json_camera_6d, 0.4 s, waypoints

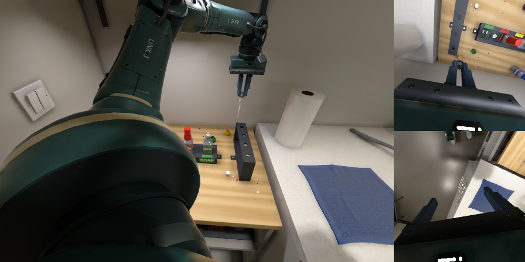R 378 139 112, 0 79 61, -50 -53 68, 110. L 166 -142 627, 0 79 62, -100 -5 6, 12. Base. Head 60 38. Camera 1417, 0 -79 -61
{"right": {"position": [0.378, 0.139, 0.112], "rotation": [-0.867, 0.305, -0.395, -0.499, -0.531, 0.685], "gripper": 0.110}, "left": {"position": [0.166, -0.142, 0.627], "rotation": [-0.074, 0.617, -0.783, -0.997, -0.046, 0.059], "gripper": 0.012}, "base": [0.000, 0.000, 0.000], "head": [1.046, 0.658]}

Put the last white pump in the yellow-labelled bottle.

{"right": {"position": [0.378, 0.138, 0.112], "rotation": [-0.867, 0.306, -0.394, -0.499, -0.531, 0.685], "gripper": 0.110}, "left": {"position": [0.034, -0.143, 0.596], "rotation": [-0.066, 0.611, -0.789, -0.998, -0.045, 0.048], "gripper": 0.009}, "base": [0.000, 0.000, 0.000], "head": [1.046, 0.658]}
